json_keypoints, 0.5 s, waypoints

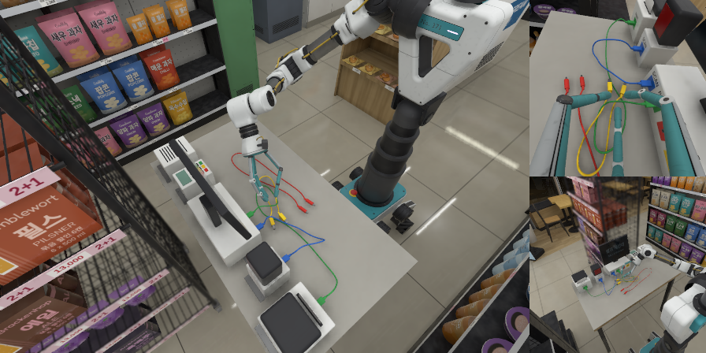R 595 -60 76, 16 67 -72, 90 -41 -18, 29, tips 0 -21 200, 18 10 200, -18 11 200. Base. Camera 831 341 801, -30 -52 -80, -82 56 -6
{"arm": {"points": [575.7, -140.8, 162.7, 573.2, -50.0, 80.6, 616.7, -69.7, 71.8], "thumb": [0.0, -20.8, 199.8], "index": [18.0, 10.0, 199.8], "middle": [-17.7, 10.7, 199.6]}, "base": [0.0, 0.0, 0.000]}

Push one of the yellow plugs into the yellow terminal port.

{"arm": {"points": [593.3, -98.9, 160.6, 567.3, -34.0, 60.1, 615.8, -32.9, 60.0], "thumb": [0.0, -21.1, 199.5], "index": [18.0, 9.9, 199.9], "middle": [-17.6, 10.8, 199.6]}}
